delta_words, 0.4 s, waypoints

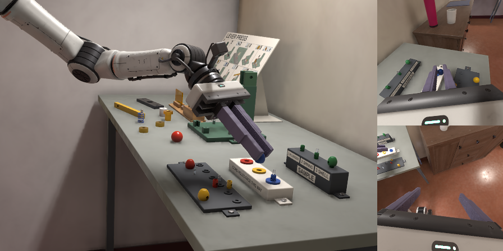R -236 6 432, 43 90 -4, -18 4 -98, 128. L 149 242 828, 57 57 -60, -72 0 -69, 19. Base. Camera 325, 1 24 97, 100 -6 0

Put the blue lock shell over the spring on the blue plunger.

R right 0 L right 26 down 8 near 6 ccw 7 close 4 B500500500
